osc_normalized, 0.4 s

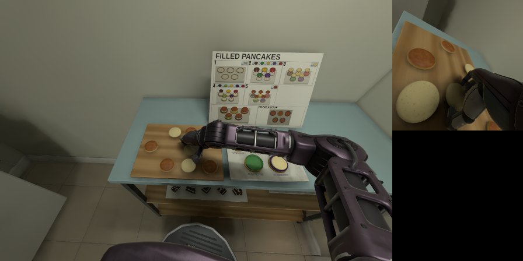R 408 125 13, 0 0 -100, 47 88 0, 32, tips 13 8 91, 13 70 92, 5 37 62, -8 34 55, -18 33 50. Base. Camera 124 20 507, 61 18 -78, 28 -96 0

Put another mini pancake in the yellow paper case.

[0.000, 0.000, 0.000, 0.000, 0.000, 0.000, 0.65, 0.007, 0.035, -0.006, 0.002, -0.034, -0.005, 0.000, -0.001, -0.019, -0.006, 0.000, -0.012, -0.001, -0.001, -0.013, 0.000, 0.000, 0.000]
